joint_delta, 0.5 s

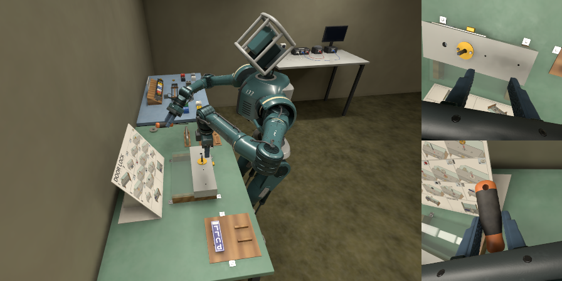R joints 67 46 -70 111 -126 56 44, 545 -97 205, 59 43 -68, 44 -88 -17, 31. L joints 100 67 -89 127 104 -88 61, 353 223 246, 0 -16 -99, 0 99 -16, 52. Torso joints 435. Base. Camera 429 1019 887, -10 -80 -59, -99 13 -1

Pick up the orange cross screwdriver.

R452548504606628302267469 L483514552497595597485500
